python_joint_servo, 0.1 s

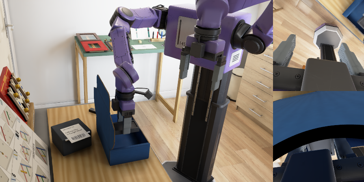R joints 97 2 58 63 -45 -78 103, 567 1 115, 0 0 -100, -47 -88 0, 58. L joints 152 27 25 90 -9 -90 49, 528 258 382, 0 0 -100, 0 -100 0, 94. Torso joints 833. Camera 1179 592 677, -68 -59 -44, -68 73 5
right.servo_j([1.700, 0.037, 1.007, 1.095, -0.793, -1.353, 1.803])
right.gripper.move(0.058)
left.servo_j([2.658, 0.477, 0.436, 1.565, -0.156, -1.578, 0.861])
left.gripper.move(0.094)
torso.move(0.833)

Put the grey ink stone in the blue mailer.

right.servo_j([1.653, 0.015, 0.985, 1.055, -0.816, -1.314, 1.778])
right.gripper.move(0.048)
